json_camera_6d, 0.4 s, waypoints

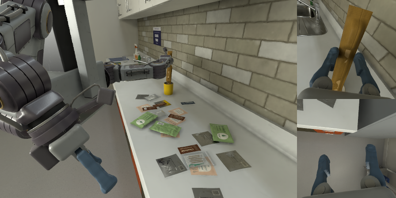R -82 120 267, 52 80 31, 52 0 -86, 72. L 162 -295 1251, 24 -20 95, 97 7 -23, 31. Base. Camera 531, -4 -91 -42
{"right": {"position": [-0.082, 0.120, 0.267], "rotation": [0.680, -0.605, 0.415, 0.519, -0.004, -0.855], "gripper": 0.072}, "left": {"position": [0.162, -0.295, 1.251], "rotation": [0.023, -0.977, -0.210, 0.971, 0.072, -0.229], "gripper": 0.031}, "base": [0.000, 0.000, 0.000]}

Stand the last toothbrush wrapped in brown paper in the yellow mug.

{"right": {"position": [-0.082, 0.120, 0.267], "rotation": [0.680, -0.605, 0.415, 0.519, -0.004, -0.855], "gripper": 0.072}, "left": {"position": [0.163, -0.242, 1.275], "rotation": [0.024, -0.977, -0.210, 0.971, 0.073, -0.228], "gripper": 0.027}, "base": [0.000, 0.000, 0.000]}
